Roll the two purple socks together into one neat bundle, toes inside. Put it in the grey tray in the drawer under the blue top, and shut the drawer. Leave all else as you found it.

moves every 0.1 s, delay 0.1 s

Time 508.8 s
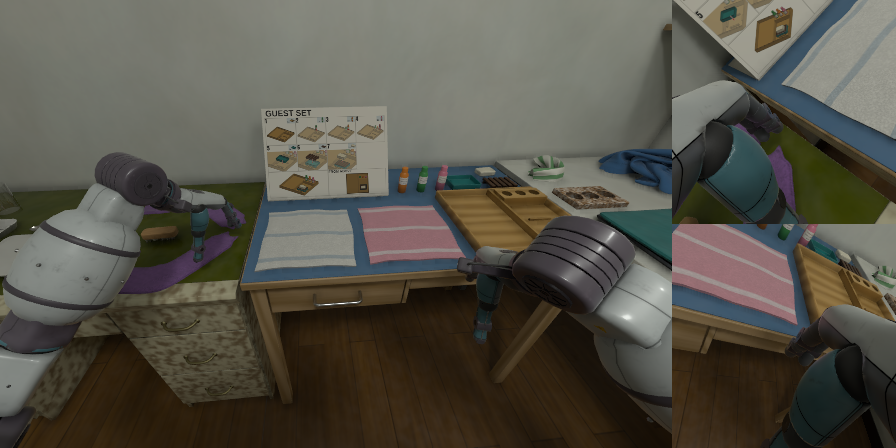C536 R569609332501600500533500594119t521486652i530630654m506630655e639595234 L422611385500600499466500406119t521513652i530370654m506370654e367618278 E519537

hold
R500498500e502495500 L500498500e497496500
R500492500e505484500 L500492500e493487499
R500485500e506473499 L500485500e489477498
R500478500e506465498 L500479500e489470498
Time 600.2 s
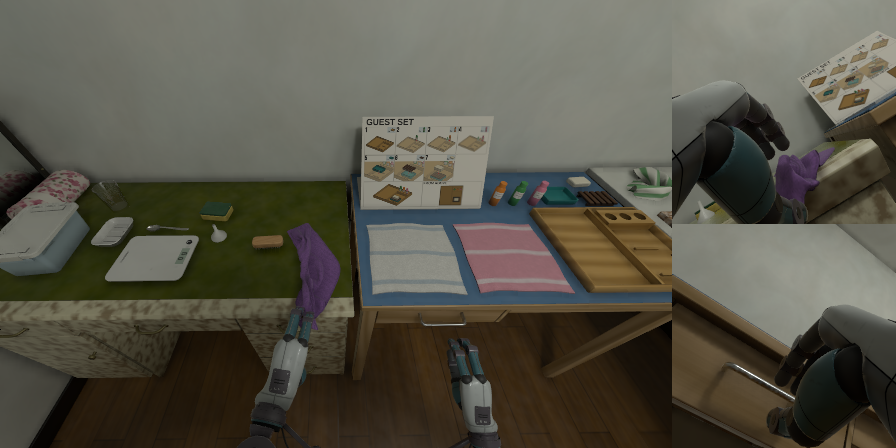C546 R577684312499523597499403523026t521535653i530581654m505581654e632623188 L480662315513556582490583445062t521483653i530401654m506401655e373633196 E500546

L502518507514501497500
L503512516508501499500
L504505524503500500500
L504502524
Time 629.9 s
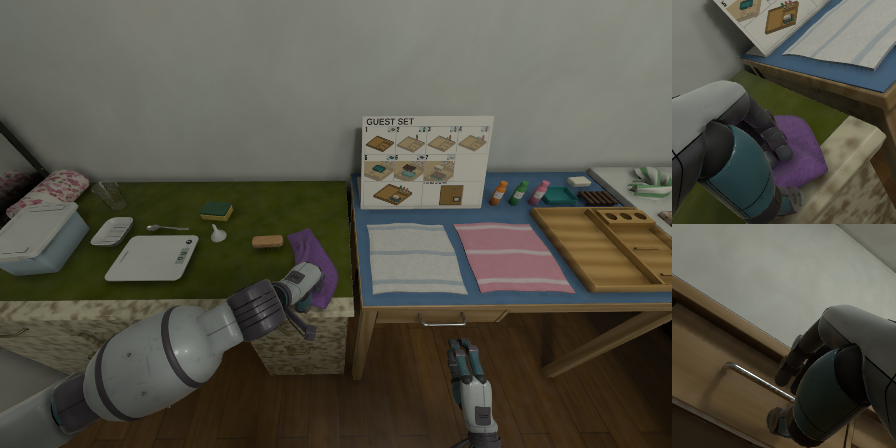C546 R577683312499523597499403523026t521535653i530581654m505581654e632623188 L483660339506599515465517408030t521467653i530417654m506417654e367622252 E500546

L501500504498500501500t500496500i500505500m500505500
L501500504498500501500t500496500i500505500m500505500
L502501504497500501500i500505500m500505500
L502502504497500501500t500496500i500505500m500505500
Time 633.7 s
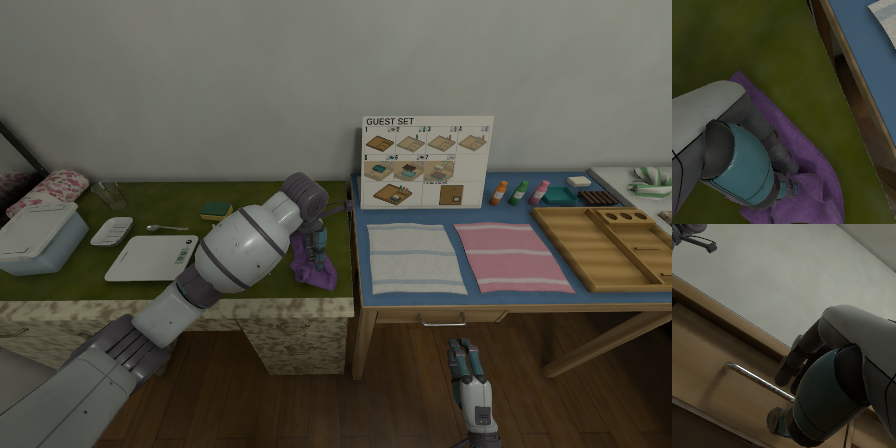C546 R577683312499523597499403523026t521535653i530581654m505581654e632623188 L487658365510588454519453414000t520456654i529437655m506437654e405623289 E500546

hold
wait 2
L500500501
hold
hold
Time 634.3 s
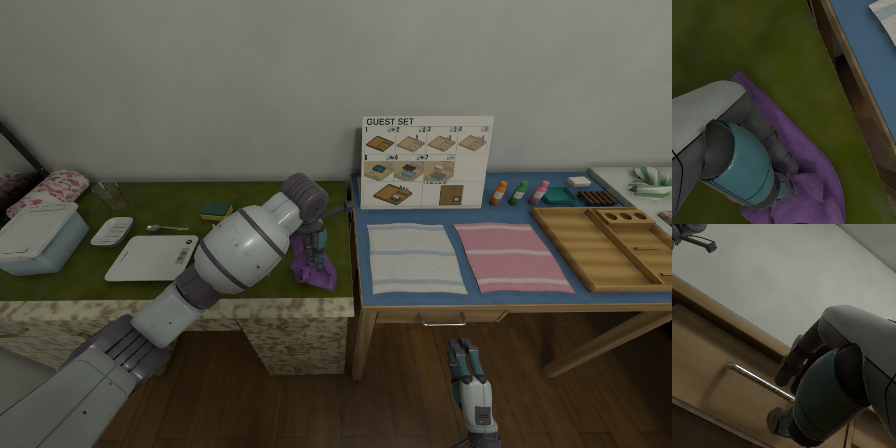C546 R577683312499523597499403523026t521535653i530581654m505581654e632623188 L487658365510588454519453414000t520456654i529437655m506437654e405623289 E500546

hold
Lt503478493i500512496m500503498
Lt502492497i500497500m500493500
Lt501508499i500483501m500482501
Lt501514499i500477500m500485500
Lt500517499i500477498m500484500
Lt500510500i500487499
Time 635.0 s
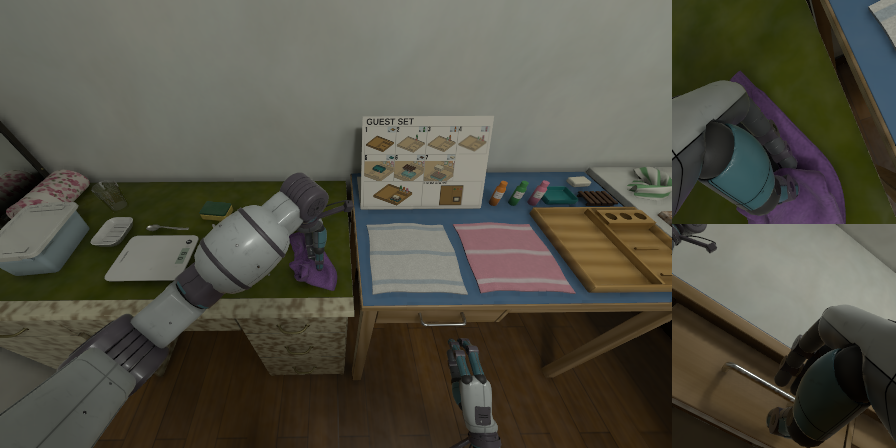C546 R577683312499523597499403523026t521535653i530581654m505581654e632623188 L487658365510588454519453414017t522461653i530425656m506423655e405623289 E500546

Lt500503500i500496500
hold
L499499501
L499497502
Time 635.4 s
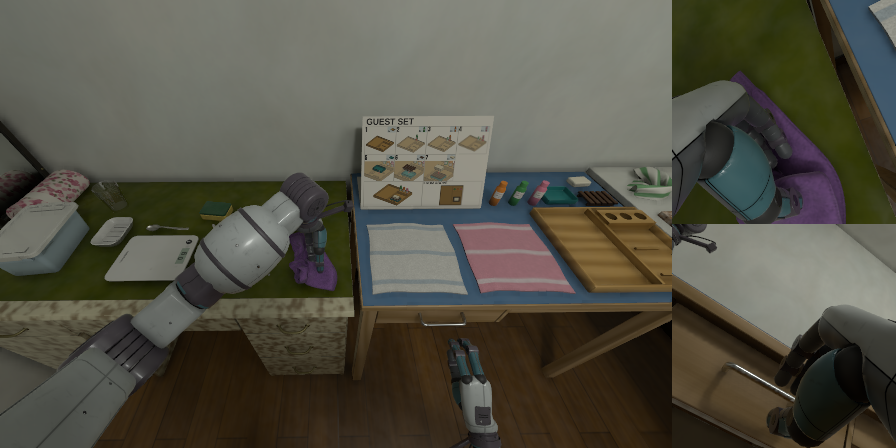C546 R577683312499523597499403523026t521535653i530581654m505581654e632623188 L487658365510588454519453414037t521471653i530413655m506415654e405623289 E500546

L499494504
L499491505
L499484505503502500500
L499474503509507500500
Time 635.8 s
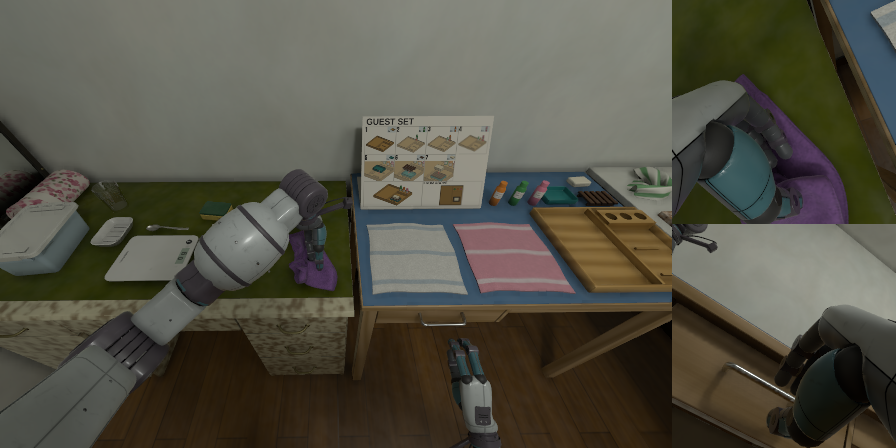C546 R577683312499523597499403523026t521535653i530581654m505581654e632623188 L487656367510588454519453414036t521471653i530413655m506414654e405622291 E500546

L498470499514510500500t500503500i500498500m500497500
L495474494516512500500t500504500i500496500m500495500
L490483490516512500500i500497500
L486490487515512500500e464496478
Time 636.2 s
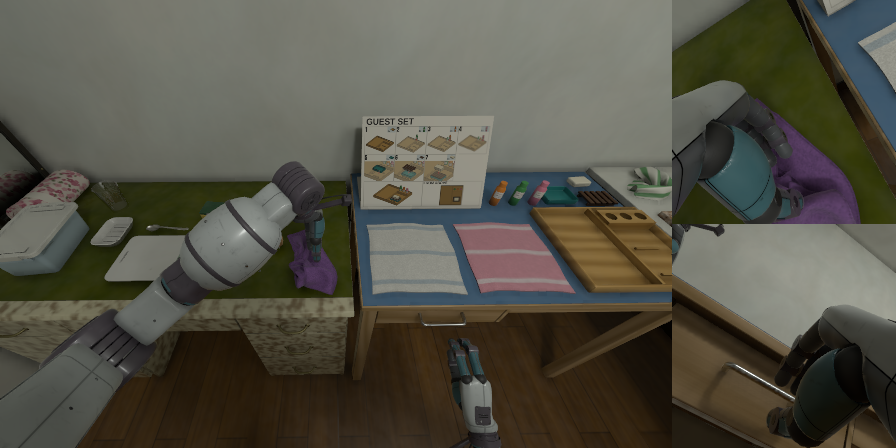C546 R577683312499523597499403523026t521535653i530581654m505581654e632623188 L485645367505595469508469405041t521472653i530412655m506412654e398620290 E500546

L484495485515511500500e461496474
L482497483515511500500
L482497482515512499500
L482496483515512500500
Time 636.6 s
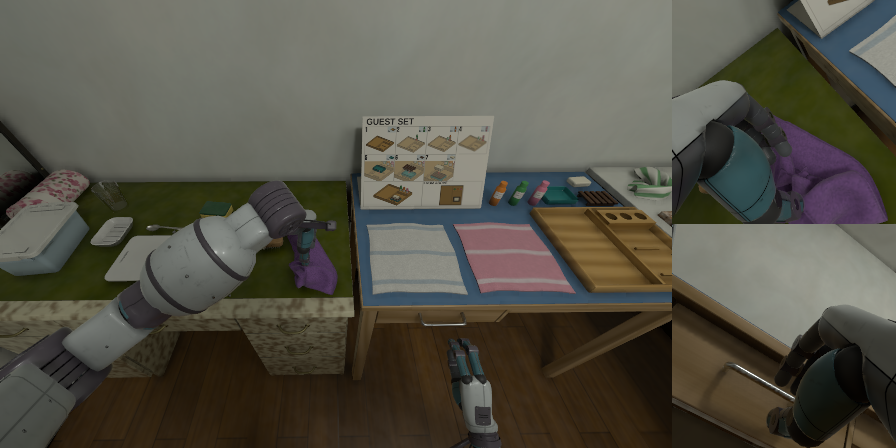C546 R577683312499523597499403523026t521535653i530581654m505581654e632623188 L479642363501600490492490401044t521474653i530410655m506409654e383618280 E500546

L486497487512509500500
L493499493
hold
hold
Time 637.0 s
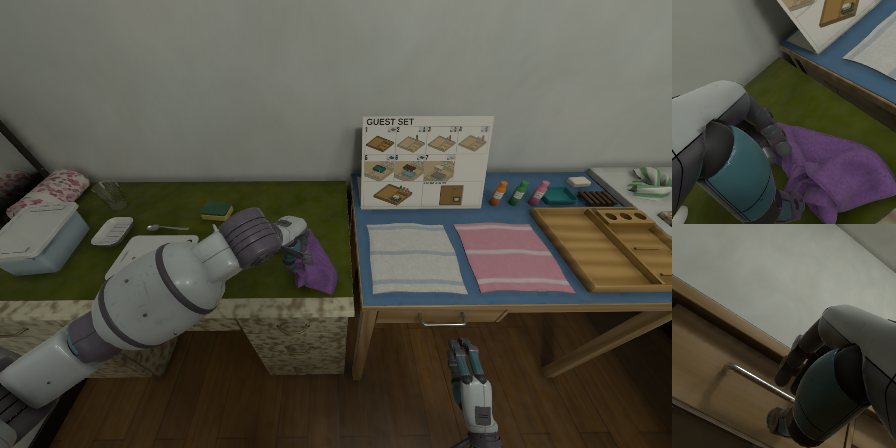C546 R577683312499523597499403523026t521535653i530581654m505581654e632623188 L473641358501600507480507402044t521474653i530410655m506409654e372616269 E500546

L500501501500500500500
hold
hold
hold
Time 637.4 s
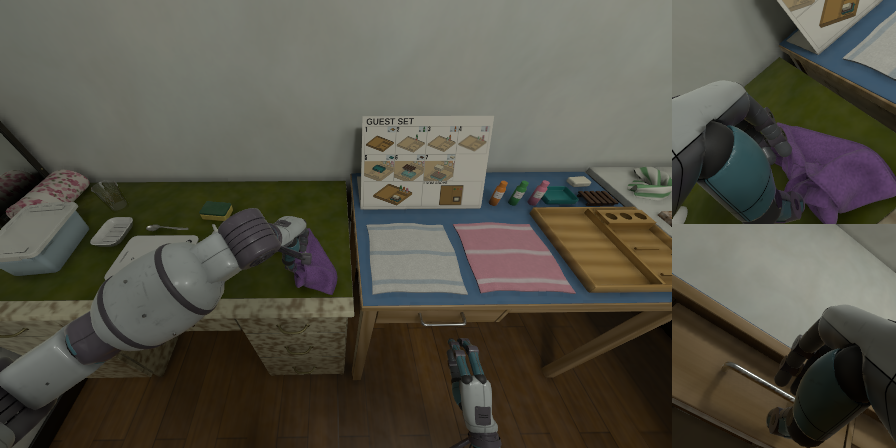C546 R577683312499523597499403523026t521535653i530581654m505581654e632623188 L473641358501600507480507402044t521474653i530410655m506409654e372616269 E500546

hold
L505504496501501499500t500497500i500503500m500503500
L512513490502501499500t500496499i500503499m500501500
L519520485503502499500t501490499i500507499m500502500
L521522485504502499500t500499500i500501500m500502500
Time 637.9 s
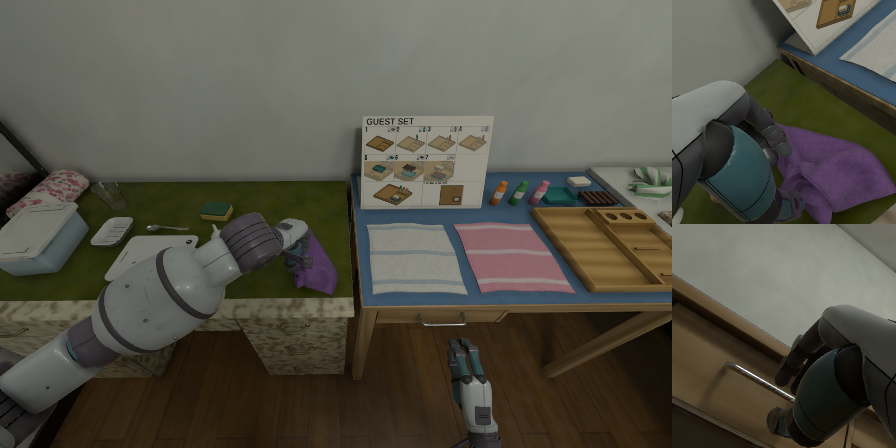C546 R577683312499523597499403523026t521535653i530581654m505581654e632623188 L475643357502600508479508402040t521472653i530412655m506411654e372618267 E500546

L519523486504502499500t500498500i500502500m500501500
L516524488504501499500t499504500i500498500m500501500
L511525491t500502500
L505525496501501500500
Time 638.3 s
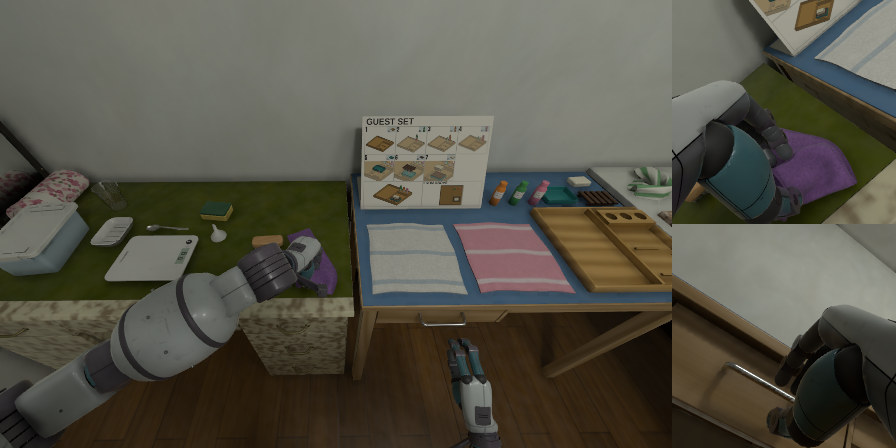C546 R577683312499523597499403523026t521535653i530581654m505581654e632623188 L483653351504599513477513404035t522469653i530415654m506412654e376624262 E500546

L502520500
L500512500
L500505500
L500502500i500499501m500501501
